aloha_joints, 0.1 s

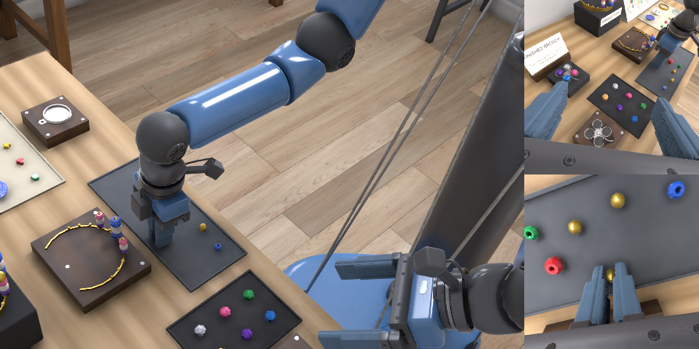R joints -8 23 65 0 -87 4, 565 -144 14, 0 0 -100, -8 100 0, 11. L joints 22 -6 120 53 -87 121, 492 190 222, 57 -63 -53, -74 -67 0, 94. Torso joints 747. Base. Camera 858 444 861, -44 -54 -72, -84 53 12
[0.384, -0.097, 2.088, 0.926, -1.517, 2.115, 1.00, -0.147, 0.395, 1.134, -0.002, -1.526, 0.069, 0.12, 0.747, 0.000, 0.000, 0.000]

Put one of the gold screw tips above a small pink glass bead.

[0.385, -0.097, 2.088, 0.927, -1.518, 2.115, 1.00, -0.144, 0.393, 1.183, -0.002, -1.574, -0.048, 0.01, 0.747, 0.000, 0.000, 0.000]
